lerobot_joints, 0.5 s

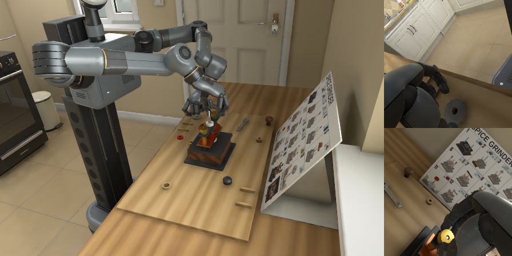R joints 107 61 -97 116 73 -54 67, 591 -28 152, -1 -1 -100, 94 33 -1, 17, tips 16 31 123, 25 65 124, 6 65 124, -13 40 64. L joints 64 77 -64 125 120 -62 -57, 428 119 31, 0 1 -100, 33 94 1, 30, tips 17 -15 108, 27 -78 109, 6 -44 74, -13 -40 66. Torso joints 584. Base. Camera 1003 -778 610, -48 71 -52, 85 53 -7
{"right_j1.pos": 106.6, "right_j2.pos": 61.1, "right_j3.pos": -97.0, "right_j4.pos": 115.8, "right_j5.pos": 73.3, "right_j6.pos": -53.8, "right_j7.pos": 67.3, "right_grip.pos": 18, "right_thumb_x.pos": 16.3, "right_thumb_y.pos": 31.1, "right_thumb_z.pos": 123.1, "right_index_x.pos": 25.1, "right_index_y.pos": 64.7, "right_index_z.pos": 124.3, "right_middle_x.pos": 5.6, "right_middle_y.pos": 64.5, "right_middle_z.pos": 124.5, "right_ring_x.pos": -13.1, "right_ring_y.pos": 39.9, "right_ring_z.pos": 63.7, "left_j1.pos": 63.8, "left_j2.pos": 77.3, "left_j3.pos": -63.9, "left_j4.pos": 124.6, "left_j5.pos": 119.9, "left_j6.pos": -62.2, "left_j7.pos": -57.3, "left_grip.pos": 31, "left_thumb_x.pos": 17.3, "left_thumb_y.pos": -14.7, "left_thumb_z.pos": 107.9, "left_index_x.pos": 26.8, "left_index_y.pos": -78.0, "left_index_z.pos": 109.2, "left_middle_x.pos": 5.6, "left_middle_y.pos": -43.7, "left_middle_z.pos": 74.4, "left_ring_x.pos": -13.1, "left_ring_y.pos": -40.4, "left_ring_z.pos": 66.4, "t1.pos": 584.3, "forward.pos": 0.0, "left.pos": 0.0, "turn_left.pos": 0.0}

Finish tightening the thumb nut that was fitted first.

{"right_j1.pos": 111.7, "right_j2.pos": 50.2, "right_j3.pos": -99.4, "right_j4.pos": 111.8, "right_j5.pos": 73.7, "right_j6.pos": -77.0, "right_j7.pos": 106.8, "right_grip.pos": 2, "right_thumb_x.pos": 21.7, "right_thumb_y.pos": 64.9, "right_thumb_z.pos": 107.6, "right_index_x.pos": 24.2, "right_index_y.pos": 48.3, "right_index_z.pos": 118.7, "right_middle_x.pos": 5.6, "right_middle_y.pos": 47.2, "right_middle_z.pos": 116.7, "right_ring_x.pos": -13.2, "right_ring_y.pos": 40.9, "right_ring_z.pos": 57.8, "left_j1.pos": 63.9, "left_j2.pos": 77.2, "left_j3.pos": -63.9, "left_j4.pos": 124.7, "left_j5.pos": 119.8, "left_j6.pos": -62.2, "left_j7.pos": -57.0, "left_grip.pos": 31, "left_thumb_x.pos": 17.3, "left_thumb_y.pos": -14.2, "left_thumb_z.pos": 108.4, "left_index_x.pos": 26.5, "left_index_y.pos": -78.1, "left_index_z.pos": 109.1, "left_middle_x.pos": 5.6, "left_middle_y.pos": -43.7, "left_middle_z.pos": 74.5, "left_ring_x.pos": -13.3, "left_ring_y.pos": -40.3, "left_ring_z.pos": 66.2, "t1.pos": 584.3, "forward.pos": 0.0, "left.pos": 0.0, "turn_left.pos": 0.0}
